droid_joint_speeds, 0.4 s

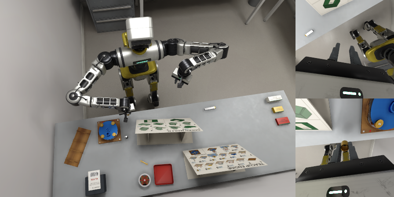R joints 89 51 -101 126 83 -81 75, 342 -167 122, 0 1 -100, 2 -100 -1, 23. L joints 117 59 -84 130 120 -102 30, 290 200 328, 0 0 -100, -71 -70 0, 31. Torso joints 452. Base. Camera 716 -134 1329, -35 10 -93, 25 97 2

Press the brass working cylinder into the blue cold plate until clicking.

[0.00, 0.00, 0.00, 0.00, 0.00, 0.00, 0.00, 1.00, 0.00, 0.01, 0.00, 0.00, 0.00, 0.00, 0.00, 0.72, 0.000, 0.000, 0.000, -0.213]
